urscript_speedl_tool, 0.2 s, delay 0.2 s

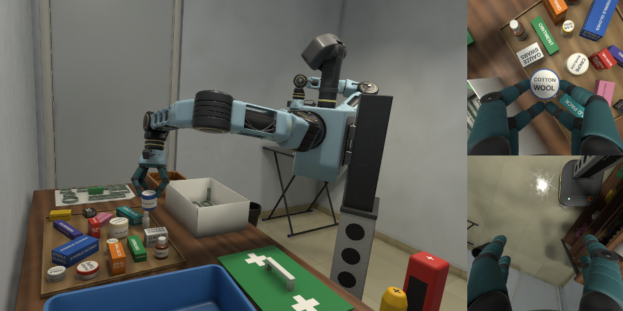R 320 111 1480, 0 100 0, -47 0 -88, 112, tips 19 -66 131, 19 66 131, -19 66 131, -19 -66 131. L -232 308 871, 3 96 -29, -100 4 2, 38, tips 19 26 131, 19 -28 131, -19 -8 126, -19 8 126. Base. Camera 439, 2 19 98, 100 -8 0

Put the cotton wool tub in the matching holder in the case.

speedl(in_tool([0.000, 0.000, 0.000, 0.00, 0.00, 0.00]), a=5) # right
rq_move(0) # right
set_thumb([0.000, 0.000, 0.000]) # right
set_index([0.000, 0.000, 0.000]) # right
set_middle([0.000, 0.000, 0.000]) # right
set_ring([0.000, 0.000, 0.000]) # right
speedl(in_tool([-0.125, 0.002, -0.109, -0.40, -0.09, 1.27]), a=5) # left
rq_move(203) # left
set_thumb([0.000, 0.000, 0.000]) # left
set_index([0.000, -0.006, 0.001]) # left
set_middle([0.000, -0.006, -0.001]) # left
set_ring([0.000, 0.000, 0.000]) # left
set_base([0.000, 0.000, 0.00])
